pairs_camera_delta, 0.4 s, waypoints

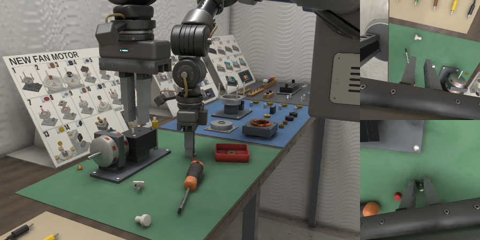R 26 83 957, 1 97 26, 18 -26 95, 16. L -72 -8 601, 1 96 26, -85 -13 51, 18. Base. Camera 345, -1 -96 -26

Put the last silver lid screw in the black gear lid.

R: position x=+0 y=+0 z=+1 grip=-16 | L: position x=+0 y=+0 z=+0 | base forward=+0 left=+0 turn_left=+0.0
